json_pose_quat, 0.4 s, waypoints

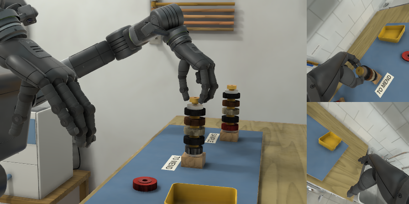R 470 -381 1082, 0 0 -100, 100 0 0, 96, tips 15 -12 123, 21 106 124, 4 106 125, -13 107 122, -28 104 102. L 594 120 1061, 0 1 -100, -92 40 0, 35, tips 15 -22 124, 24 -71 125, 6 -72 125, -10 -40 63, -22 -40 57. Camera 766 -897 1233, -26 95 -18, 96 27 1
{"right": {"position": [0.470, -0.381, 1.082], "rotation": [0.002, -0.707, -0.707, 0.000], "gripper": 0.096, "thumb": [0.015, -0.012, 0.123], "index": [0.021, 0.106, 0.124], "middle": [0.004, 0.106, 0.125], "ring": [-0.013, 0.107, 0.122], "little": [-0.028, 0.104, 0.102]}, "left": {"position": [0.594, 0.120, 1.061], "rotation": [0.004, -0.549, 0.836, 0.004], "gripper": 0.035, "thumb": [0.015, -0.022, 0.124], "index": [0.024, -0.071, 0.125], "middle": [0.006, -0.072, 0.125], "ring": [-0.010, -0.040, 0.063], "little": [-0.022, -0.040, 0.057]}}

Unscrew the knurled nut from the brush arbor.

{"left": {"position": [0.595, 0.121, 1.061], "rotation": [0.001, -0.149, 0.989, 0.003], "thumb": [0.015, -0.021, 0.124], "ring": [-0.010, -0.040, 0.065], "little": [-0.022, -0.039, 0.058]}}
